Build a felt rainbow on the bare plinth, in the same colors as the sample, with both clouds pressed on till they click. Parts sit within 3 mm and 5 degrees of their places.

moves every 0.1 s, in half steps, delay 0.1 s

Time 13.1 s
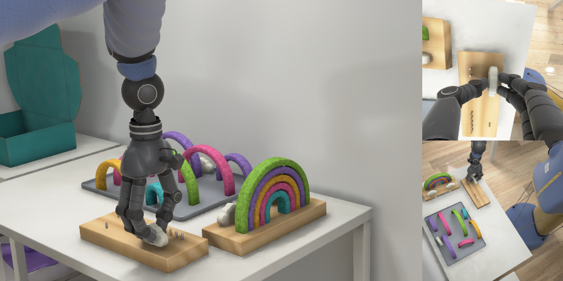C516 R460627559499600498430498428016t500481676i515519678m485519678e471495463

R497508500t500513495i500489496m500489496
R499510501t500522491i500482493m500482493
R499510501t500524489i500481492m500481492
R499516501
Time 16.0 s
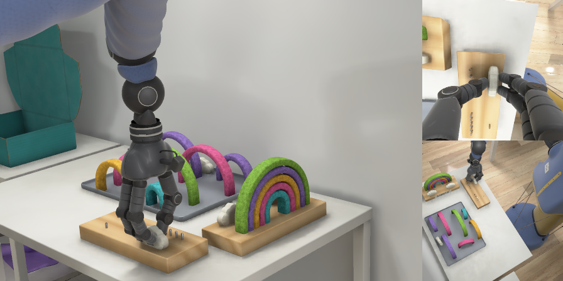C516 R460629559499600498430498428017t500480677i515520678m485520679e471495464

Rt500500499i500501500m500501500
Rt500498500i500502500m500502500
R497496500t500497500i500503500m500503500
Rt500496500i500504500m500504500
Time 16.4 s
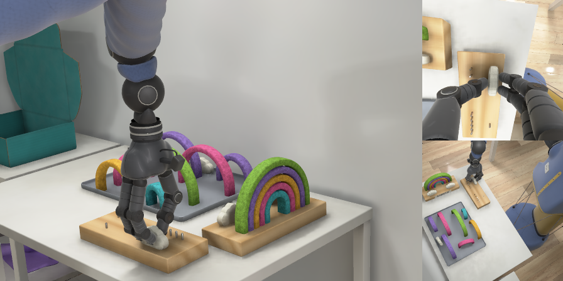C516 R460628559499600498430498428021t500479677i515522679m485522679e471495463

Rt500488500i500510500m500510500
Rt500490499i500508499m500508499
hold
hold
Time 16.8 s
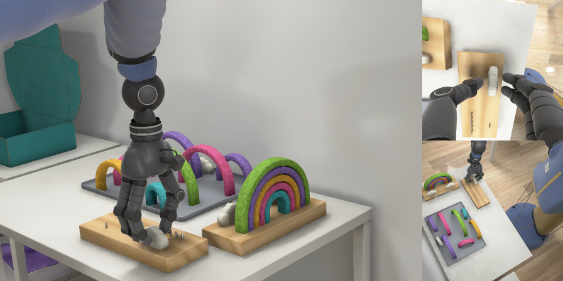C516 R460628559499600498430498428040t500468677i515530678m485530678e471495463

R499494501
R497476503
R497454506501500499500
R498436524508504500500e484472479
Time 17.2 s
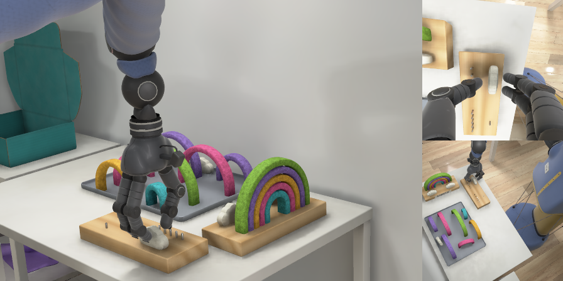C516 R460623559499600499430498428041t500467676i515531678m485531678e470493462

R499428547515508502500
R500436568520510504500
R502450582524510505500
R503466592527512505500e506520492
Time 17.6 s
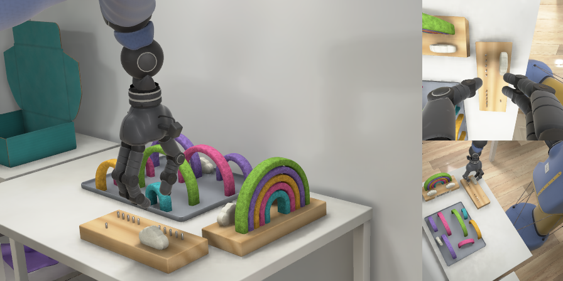C516 R460610573497599513426506433041t500467676i515531678m485531678e468490460

R501474593527512505500e510526496
R500482595527512505500e514534503
R498492596528512507500e518546505
R500502598528512507500e521556508
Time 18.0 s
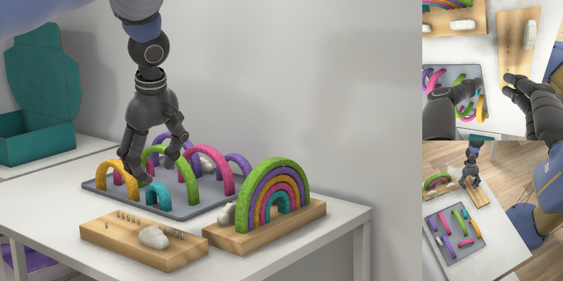C516 R461607593495595531420514442041t500467676i515531678m485531678e471495462

R500512595528510507500e522562512
R497528589525510507500e523566517
R496542579521508505500e525572521
R495546556514504503500e519560521
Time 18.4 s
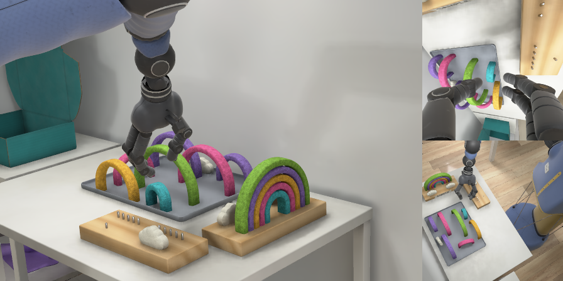C516 R461612613493588546415519451041t500467676i515531678m485531678e476507468

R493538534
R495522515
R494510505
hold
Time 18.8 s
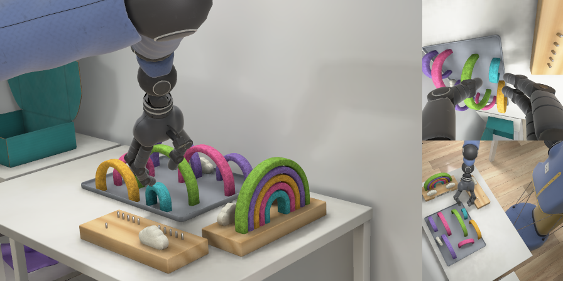C516 R460618617492587549415519452041t500467676i515531678m485531678e477512471

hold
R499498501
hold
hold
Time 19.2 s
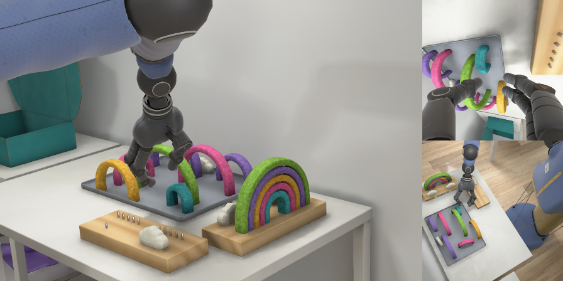C516 R460618617492587549415520452041t500467676i515531678m485531678e477512471

hold
R497486500500496494500t500491500i500509500m500509500
R497474500499488487500t500483500i500517500m500517500
R497470503498480480500t500477500i500523500m500523500
R496474504498474477500
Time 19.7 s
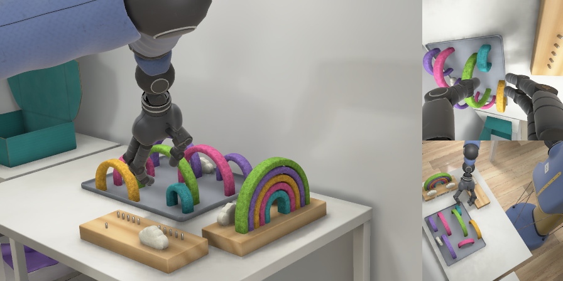C516 R460615617495587549419525447064t500456676i515542678m485542678e477508472

R494478503497472476500
R494480500495472474500i500504500e491458519
R494480500493472474500e491456522
R496478501493472474500e492464518
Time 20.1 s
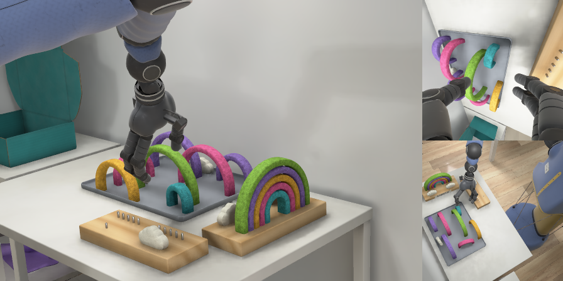C516 R460611617501589546437537431090t500443676i515555678m485555678e475499476

R494478503494470476500e491468519
R494480500494470476500
R494480500493472474500
R494480500491472476500
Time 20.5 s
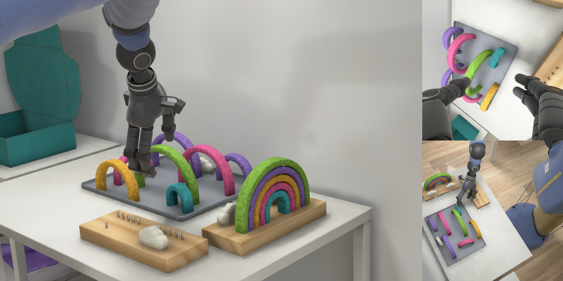C516 R460607617508590543462543418090t500443676i515556678m485555678e472491480

R493478501490470477500
R494480500490470477500
R494492500490470477500
R496504501490472477500e493478528
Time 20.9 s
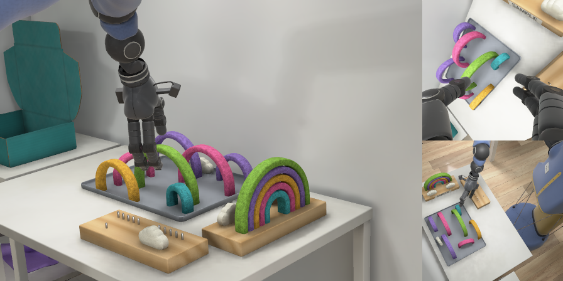C516 R459603617514591540489541410090t500443676i515556678m485555678e470484485

R498514504490472477500
R500516506488470478500
R501516504487470480500
R501514504488470478500
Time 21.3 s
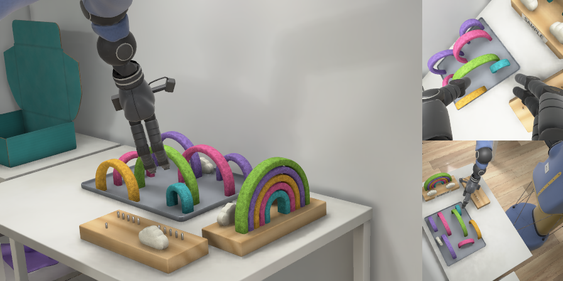C516 R460606617520591536515533407090t500443676i515556678m485555678e469481493

R501514504488472478500e491486538
R500514506485472478500
R501514507484470479500
R501514507484470479500
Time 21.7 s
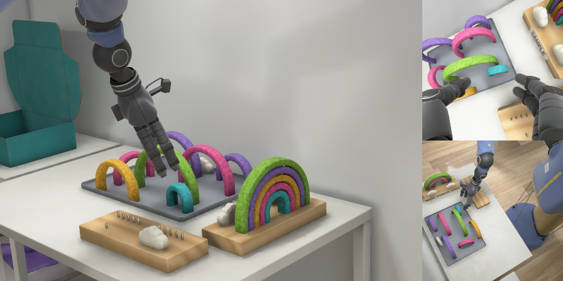C516 R461610618527591532540520411090t500443676i515556678m485555678e467477502

R503514506484472479500
R503516506484472479500
R504518507484472482500
R505522509485474484500
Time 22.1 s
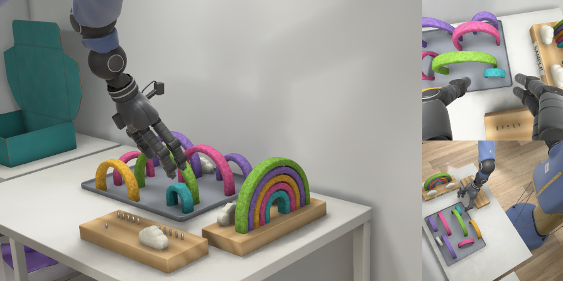C516 R462614619534590529560503420090t500443676i515556678m485555678e465476511

R509530510489482488500
R514536512495492494500e507524529
R509526510
R501510504
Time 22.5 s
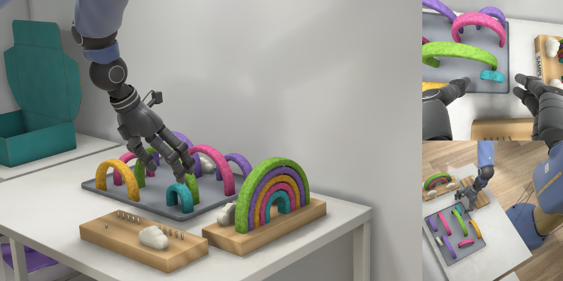C516 R465621621537589526569493428090t500443676i515556678m485555678e465479518

hold
R497496500
hold
hold
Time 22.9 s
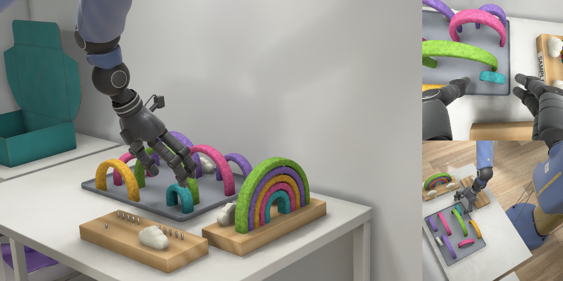C516 R465621621537589527569493428090t500443676i515556678m485555678e465479517

hold
hold
R500504503
R503514506499498499500
R511534512
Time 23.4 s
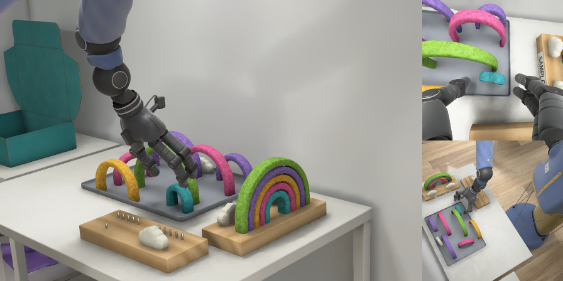C516 R465623622537589526569493428090t500443676i515556678m485555678e466480518

R518548516
R519548515
R514538512
R507520507
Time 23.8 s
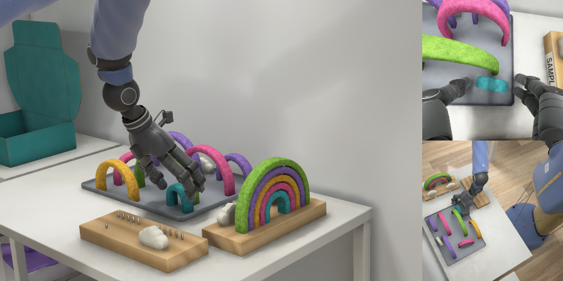C516 R470633625537589526569493428090t500443676i515556678m485555678e469488522

R501506504
hold
hold
hold
R496498501t500509500i500492500m500492500
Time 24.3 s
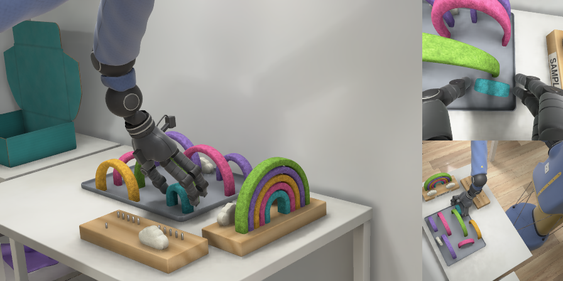C516 R470634625537589526569493428090t500443676i515556678m485555678e469490522

R494496500t500502500i500499500m500499500
Rt500501500i500499500m500499500
Rt500505500i500495500m500495500
Rt500505500i500495500m500495500
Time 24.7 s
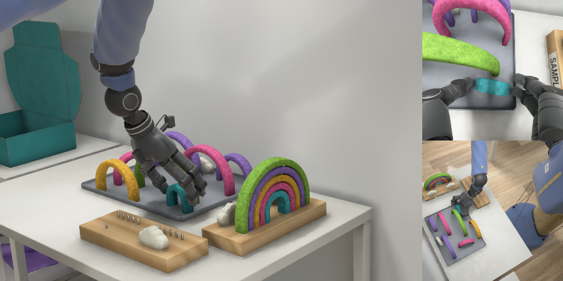C516 R470634625537589526569493428082t500447676i515552678m485552678e469489522

Rt500505500i500495500m500495500
Rt500501500i500499500m500499500
Rt500501500i500499500m500499500
Rt500502500i500497500m500497500
Rt500501500i500499500m500499500
Rt500501500
R497494500t500501500m500499500e499496499
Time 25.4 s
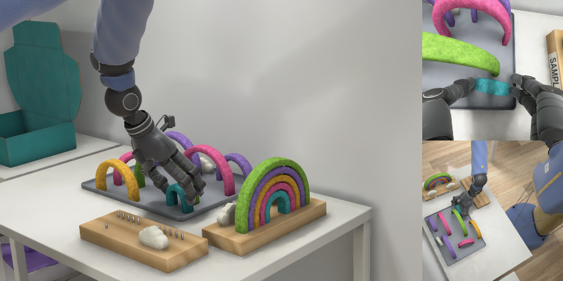C516 R470634625537589526569493428072t500452676i515547678m485547678e469489522

R495478491
R488460478500498500500
R481452452500494500500
R475452425500490500500i500499500
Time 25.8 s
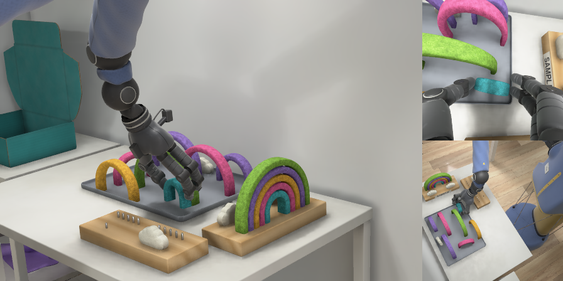C516 R468627619536589527571493430072t500452676i515547678m485547678e468484516

R471454412500488500500e496464398
R469460409499490501500
R469466409499490501500
R467472408499488501500
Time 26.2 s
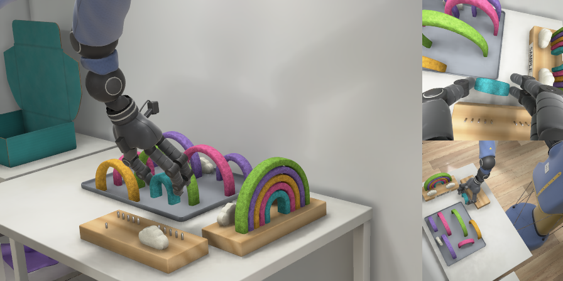C516 R462619600534589530576493435072t500452676i515546678m485547678e466476494

R466480406499488501500e491494386
R469488412500490500500
R479510441e509536424
R490528474e525564459
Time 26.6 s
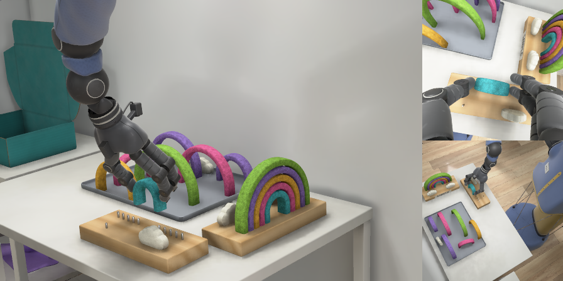C516 R456617582532589533580493441072t500452676i515546678m485547678e466478473

R497526497e522554483
R499512501
R496500501
hold
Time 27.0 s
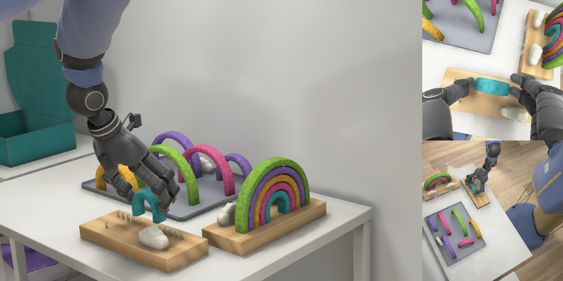C516 R456621582532589533580493441072t500452676i515546678m485547678e468484472

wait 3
R499498501
hold
hold
R499500501500498500500
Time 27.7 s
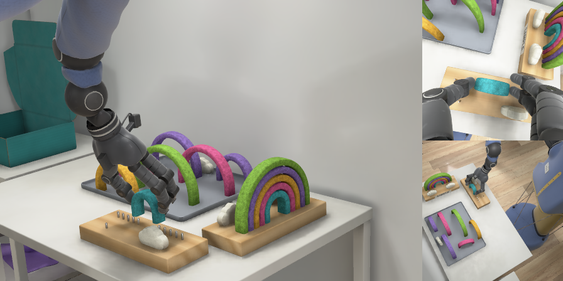C516 R456621582532589533580493441072t500452676i515546678m485547678e468484472

R499510501
R497518500
R496516501
R497506503
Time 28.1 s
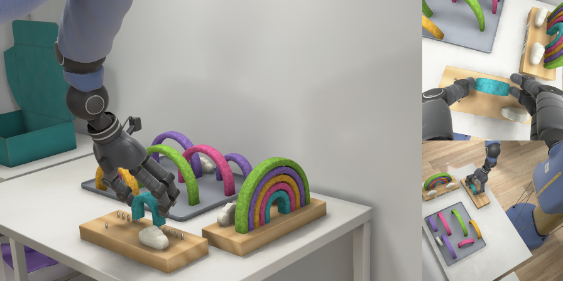C516 R456624582531589533581493442072t500452676i515546678m485547678e470487472

hold
hold
R497506500
R497512500
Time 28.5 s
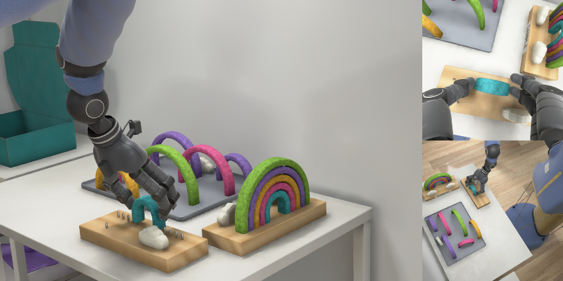C516 R456624582531589533581493442072t500452676i515546678m485547678e470488472

R499510501
R499504501
hold
hold
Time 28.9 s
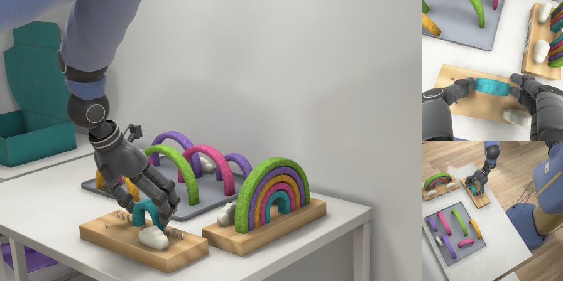C516 R456627582531589533581493442072t500452676i515546678m485547678e471490473

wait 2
Rt500499500i500501500m500501500
R496496501t500497500i500503500m500503500
Rt500496500i500504500m500504500
Rm500503500
R499498501m500501500
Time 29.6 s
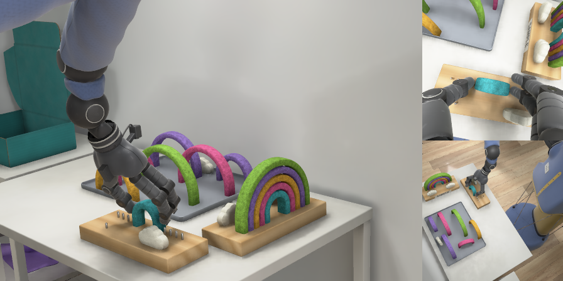C516 R456626582531589533581493442079t500449676i515550678m485550678e471489473

hold
R497494500
R494474497
R490454495e484468479
R488446492e480460478
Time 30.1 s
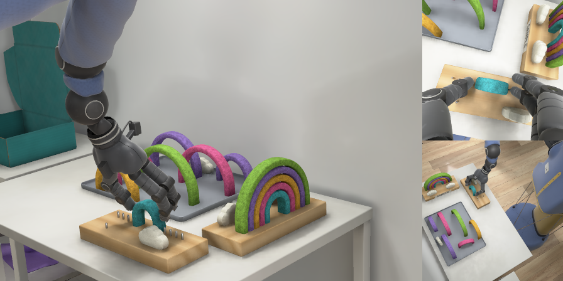C516 R455622581531589533581493442079t500449676i515550678m485550678e469486471

R489452494e481468477
R494472497
R497490500
hold
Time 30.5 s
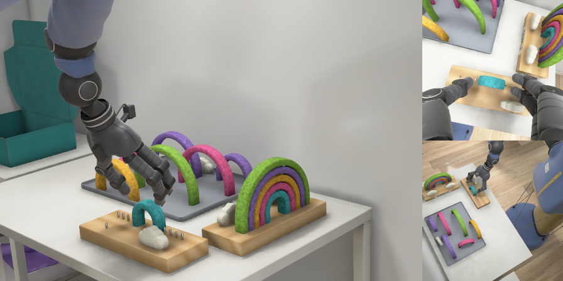C516 R454616580531589533581493442079t500449676i515550678m485550678e466481469

hold
R492480515t500504500i500496500m500496500
R486464535500502500500t500512500i500488500m500488500
R474462564500506500500t500512500i500488500m500488500e492462575
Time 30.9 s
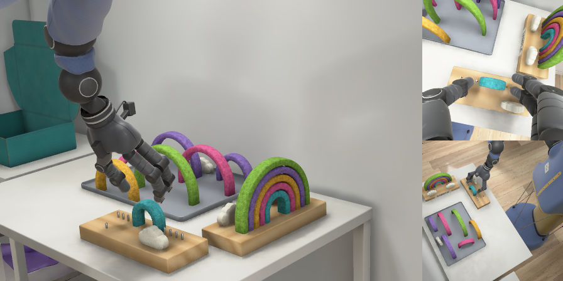C516 R453612583531589533581494441071t500453677i515546678m485546678e465477472

R468470589501508501500t500512500i500488500m500488500e491462609
R464476603501510501500
R464480603501512501500t500505499i500496499m500496499
R464486603501512501500t500503500i500497500m500497500e483482624
